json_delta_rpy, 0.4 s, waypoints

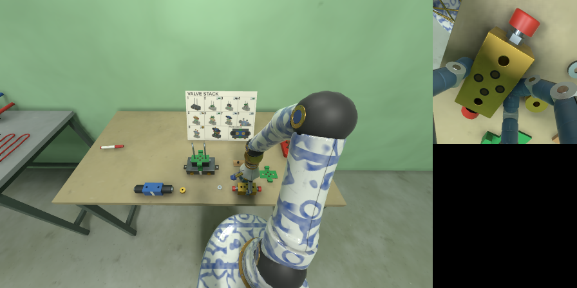R 380 3 32, -11 0 -99, 99 -1 -11, 31, tips 0 -44 146, 5 12 140, -6 12 140. Base. Head 0 48. Camera 19 151 732, 67 0 -74, 0 -100 0

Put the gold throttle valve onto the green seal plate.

{"arm": {"position": {"x": -1.2, "y": 0.1, "z": 3.8}, "rotation": {"roll": 0.0, "pitch": 0.2, "yaw": 0.0}, "grip": 0.11, "thumb": {"thumb_x": 0.0, "thumb_y": 33.7, "thumb_z": -11.0}, "index": {"index_x": -16.7, "index_y": -18.5, "index_z": -14.9}, "middle": {"middle_x": 17.1, "middle_y": -18.7, "middle_z": -16.6}}, "base": {"forward": -0.2, "left": -0.2, "turn_left": 0.0}}
